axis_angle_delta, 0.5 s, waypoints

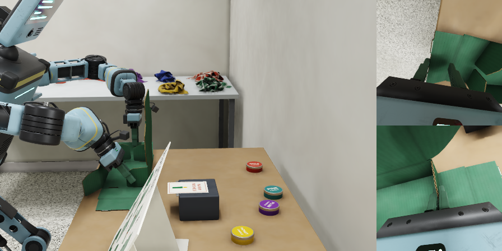R 535 -118 32, 59 -1 -81, 0 -100 1, 3. L 504 239 41, 0 -11 -99, 3 -99 11, 46. Base. Camera 729 -1391 582, -1 96 -28, 100 0 -1

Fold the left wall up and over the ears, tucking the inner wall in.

right position: -0.2 0.3 -0.5; rotation: 0.17 0.68 0.72 1.7; gripper: 0.0
left position: 0.1 -3.0 2.9; rotation: -0.90 -0.19 -0.38 0.9; gripper: 4.4
